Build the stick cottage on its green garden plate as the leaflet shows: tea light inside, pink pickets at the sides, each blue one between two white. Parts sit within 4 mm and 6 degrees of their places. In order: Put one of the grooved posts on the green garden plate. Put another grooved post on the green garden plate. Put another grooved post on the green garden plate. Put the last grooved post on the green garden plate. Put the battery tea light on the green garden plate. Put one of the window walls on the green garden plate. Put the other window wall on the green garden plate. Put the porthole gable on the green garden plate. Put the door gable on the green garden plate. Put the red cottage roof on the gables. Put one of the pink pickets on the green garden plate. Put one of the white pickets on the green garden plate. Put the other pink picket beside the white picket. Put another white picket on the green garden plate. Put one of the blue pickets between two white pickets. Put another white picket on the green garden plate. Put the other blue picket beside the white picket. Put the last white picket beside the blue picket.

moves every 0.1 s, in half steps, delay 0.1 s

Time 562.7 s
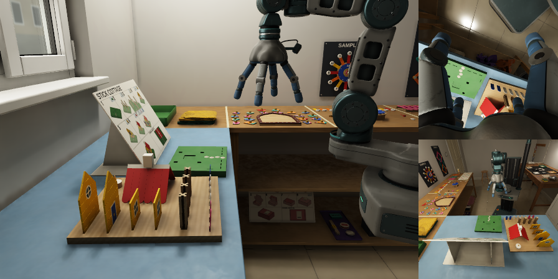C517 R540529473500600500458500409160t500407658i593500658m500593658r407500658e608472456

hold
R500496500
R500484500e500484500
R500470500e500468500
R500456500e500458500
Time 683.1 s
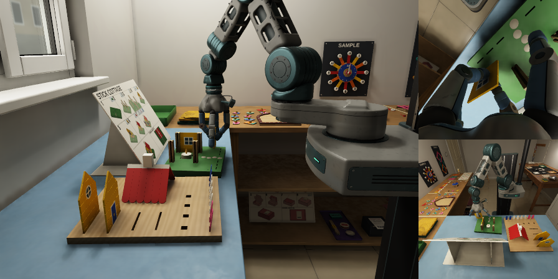C517 R500573517500600497401500511000t500490657i597500656m500508656r401500655e530452483

hold
R500496500
R500486500
R501478499
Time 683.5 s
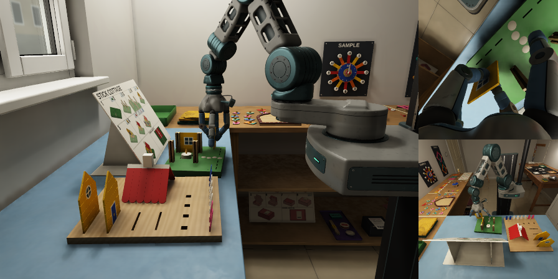C517 R500572517500600495401500511000t500490657i597500656m500508656r401500655e530453484

R500476500
R500478500
R499484499
hold
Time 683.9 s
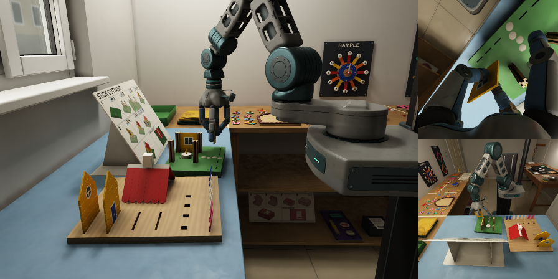C517 R501568517500600495401500511000t500490657i597500656m500508656r401500655e532451481

R500498500m500488493
hold
hold
R500496494500496500500t500513493i502500499m500481488r499500499
R499490489501490501500t500518489m500474482
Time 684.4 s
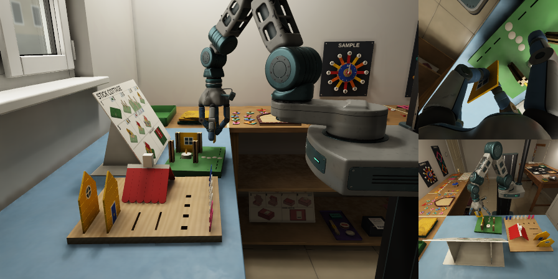C517 R500567517500600495401500511000t500490657i597500656m500508657r401500655e533450481

R500484476503480500500t500518488i501500499m500473481r501500500
R501476469504470498500
R501472463504466498500i499500500r502500501
R499472462504464501500
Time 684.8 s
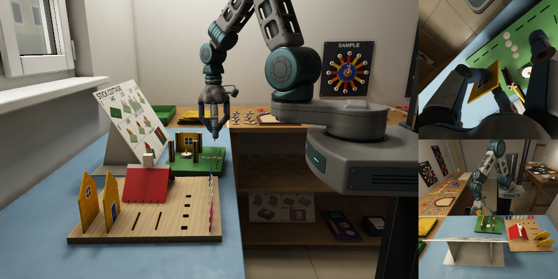C517 R500563512501600497400500494000t500491656i598500655m500507656r401500655e534448476

R498474460504462501500
R498474460504462501500
R496476462503464500500
R496478462503464500500e514490457
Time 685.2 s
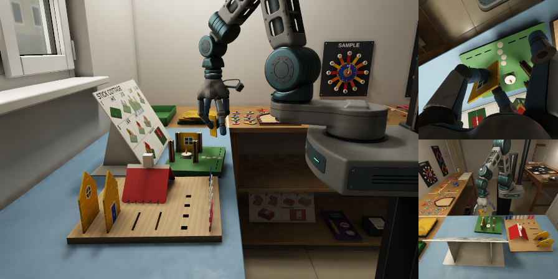C517 R500558504500600500405500470000t500491656i598500655m500507656r402500656e539444466

R494480465504464501500e515492459
R491482465504464501500
R486484471504464501500
R479488473504462501500
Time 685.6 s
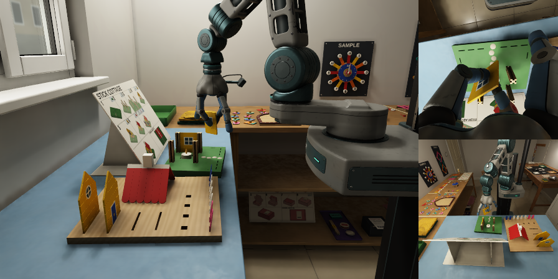C517 R499553497499600503416501445000t500491656i598500655m500507656r402500656e542443458

R474492475503462503500
R470494479502464504500
R468496482502464504500
R466496481504464504500
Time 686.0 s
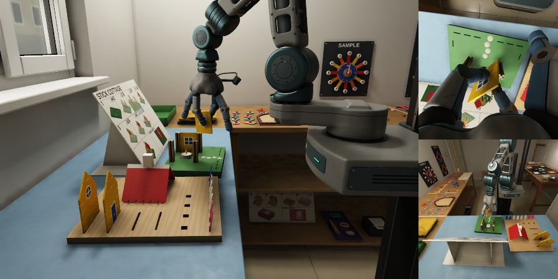C517 R492551491495600505437501422000t500491656i598500655m500507656r402500656e543442455

R466496481503464505500
R465496482502464504500
R465498485502464504500
R465500485502464504500
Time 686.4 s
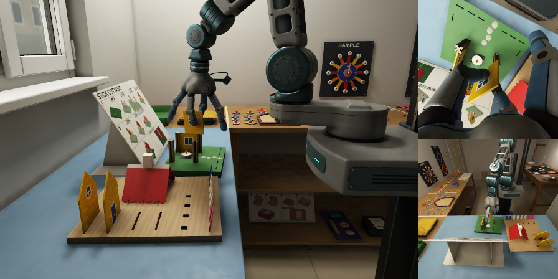C517 R485550487491599505461501408000t500491656i598500655m500507656r402500656e542442455

R469506486502464504500
R472512489500468506500
R481512491500476506500
R491510492500486503500
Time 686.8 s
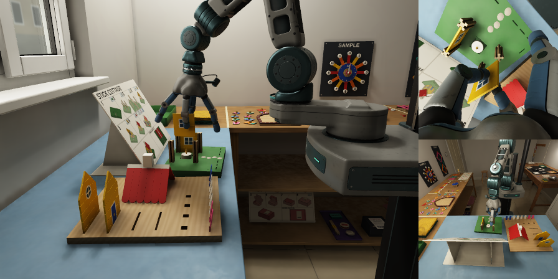C517 R479552485487599504483501401000t500491656i597500655m500507656r402500656e538443457

R497506495
R499502499500498500500
hold
hold
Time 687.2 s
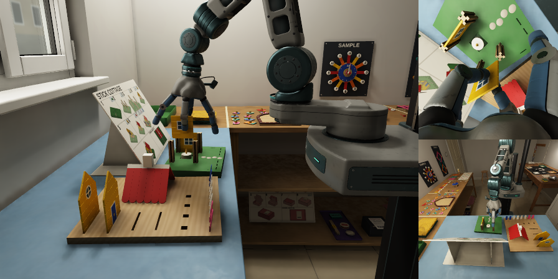C517 R477553484486599503490502401000t500491656i597500655m500507656r402500656e537443458

hold
R501504501499500501500
R501506501496498502500
R501508501
R499510501
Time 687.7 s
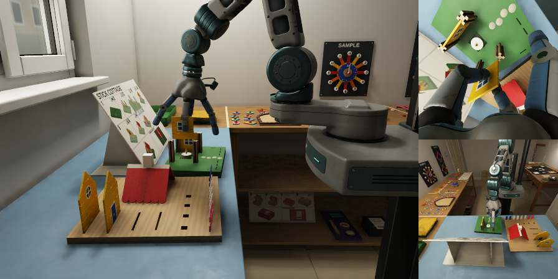C517 R477554484485599501491500400000t500491656i597500655m500507656r402500656e537443458

R500512500
R500512500
R500510500
R500510500
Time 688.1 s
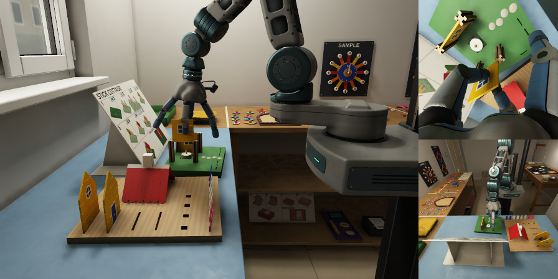C517 R477557484485599501491500400000t500491656i597500655m500507656r402500656e536444459

R500508500
hold
hold
R500506500
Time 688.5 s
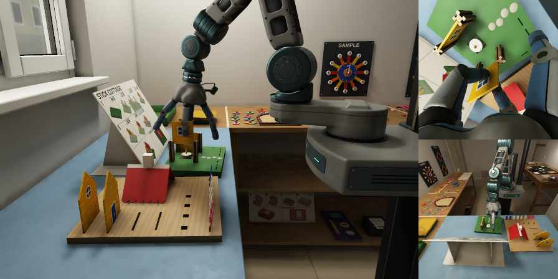C517 R477558484485599501491500400000t500491656i597500655m500507656r402500656e535444460

R500514500
R500528500
R500538500
R500542500
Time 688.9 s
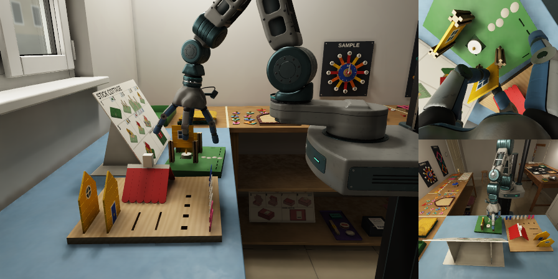C517 R477562484485599501491500400000t500491656i598500655m500507656r402500656e533445461

R500542500
R500540500
R500534500
R500524500
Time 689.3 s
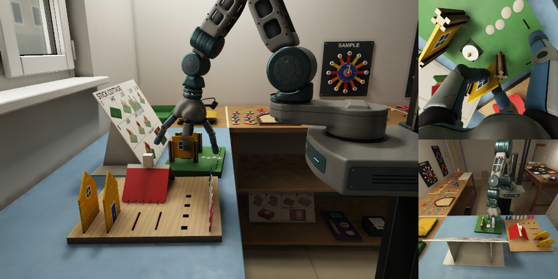C517 R477571484485599501491500400000t500491656i598500655m500507656r402500656e526448464

R500516500t500513492m500479486
Rt500505498m500493496
Rt500499500m500501500
Rt500497500m500503500
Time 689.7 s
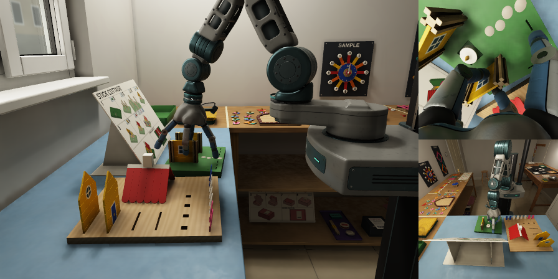C517 R477574484485599501491500400000t500490657i598500655m500508657r402500656e523450466

Rt500495500m500505500
hold
Ri505500498m500504500r495500498
Ri513500493m500503500r486500492
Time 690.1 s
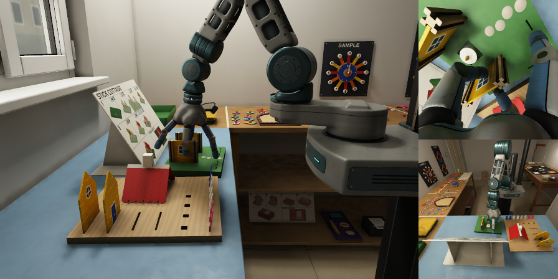C517 R477574484485599501491500400008t500486657i598500655m500513657r402500656e523450466

R500498500t500499500i515500491m500503500r482500489
R500486500i515500491m500502501r482500488
R501472501t500499501i513500491r486500490
R501454501t500499501i511500492r491500492
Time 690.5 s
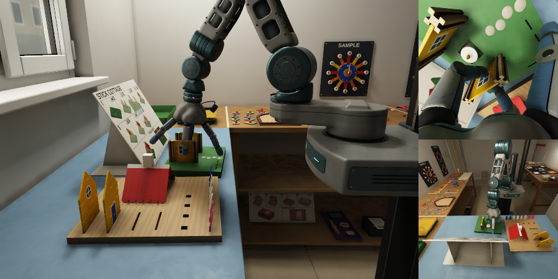C517 R477572484485599501491500400012t500485657i614500646m500516657r384500645e524449465

R499442499i508500493
R495434490500504500500r497500497
R490432478499510499500
R478434456500522497500
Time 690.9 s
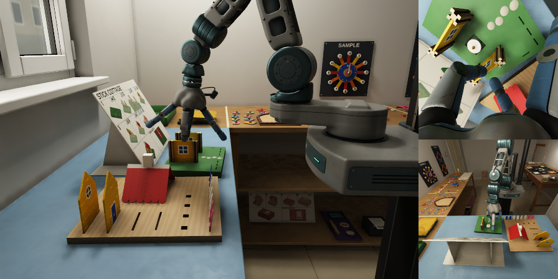C517 R477559482485599502488500401013t500484658i623500639m500516658r377500639e533445461

R465438437500530497500
R459448423498534496500
R458458420498538496500
R457470422498538496500
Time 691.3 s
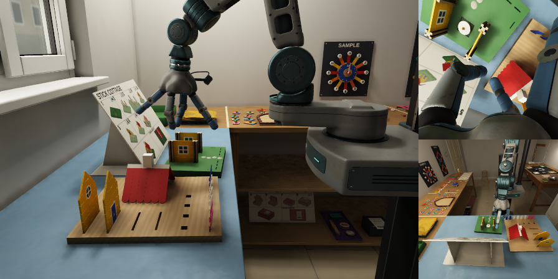C517 R469547469488599504466500406013t500484658i624500639m500516658r376500639e536443450

R458478420498538496500
R457484422498538496500
R457490422497536497500
R457496422497536497500
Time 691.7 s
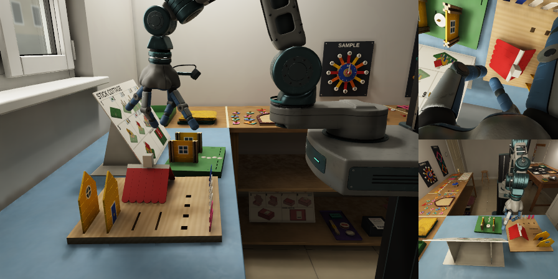C517 R461542454492599506444500417013t500484658i624500639m500516658r376500639e530444441

R459500423497538497500
R459504423497538497500
R457506422496538499500
R457508422496538499500
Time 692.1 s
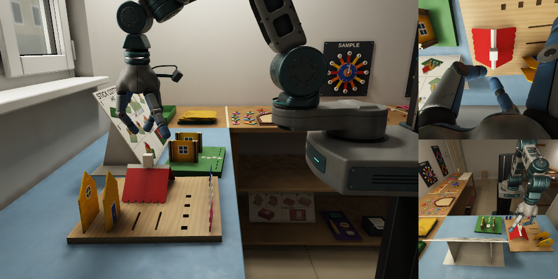C517 R452542437496600506423500436013t500484658i624500639m500516658r376500639e521448432

R459510423496536499500
R459512423496536499500
R459512423496538499500
R459514423497538500500
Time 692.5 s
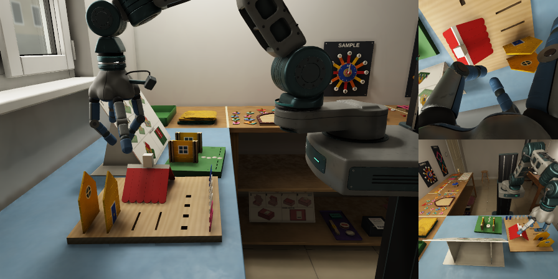C517 R442544419499600504407500464013t500484658i624500639m500516658r376500639e511454424

R457514425496536502500
R460516427494534500500
R466516435494532500500
R476514452497524500500
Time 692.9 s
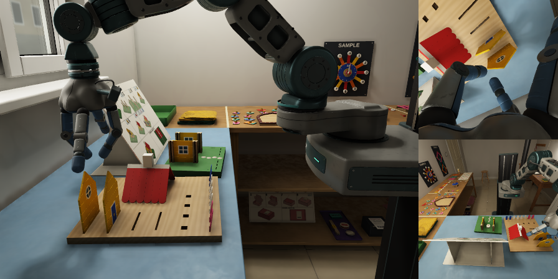C517 R433548403500600501401500490013t500484658i624500639m500516658r376500639e503463416

R487510470499514501500
R494504486499506501500
hold
R500500500
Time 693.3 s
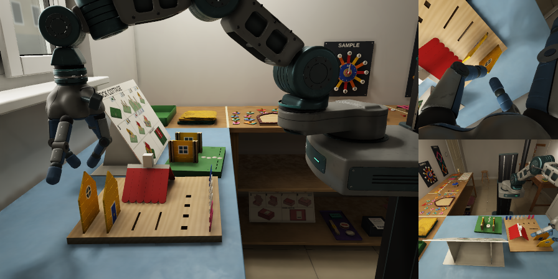C517 R430549397500600500400500499013t500484658i624500639m500516658r376500639e499469412

hold
hold
R499506501
R499516501
R500528500
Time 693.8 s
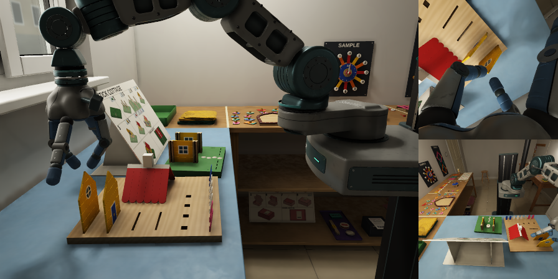C517 R430550397500600500400500499013t500484658i624500639m500516658r376500639e499469412

R500534500
R500528500
R499520501
R500510500
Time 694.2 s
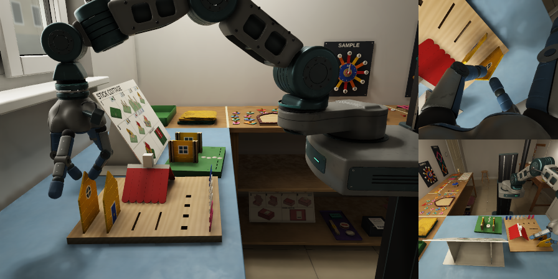C517 R430557397500600500400500499013t500484658i624500639m500516658r376500639e498471412

hold
hold
Rt500506500m500495500
hold
Rt500506500m500495500
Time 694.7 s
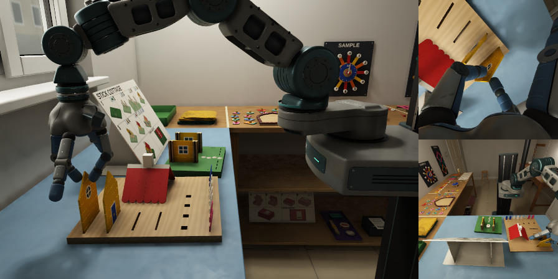C517 R430558397500600500400500499013t500484658i624500639m500516658r376500639e498471412

Rt500506500m500494500
R499496501t500505500m500494500
R500486500t500502499m500498499
R501470501t500508494i499500501m500487491r501500501
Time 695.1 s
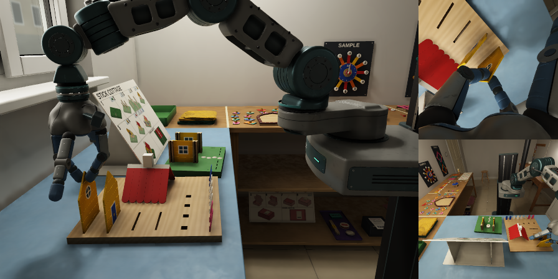C517 R430557397500600500400500499001t500491659i624500639m500511659r376500639e498471412

R505448515t500515489i496500504m500476483r504500504
R512432538t500520487i493500506m500471479r507500506
R522430562500502500500t500518488i493500506r507500506
R526436579500504500500i493500506r507500506
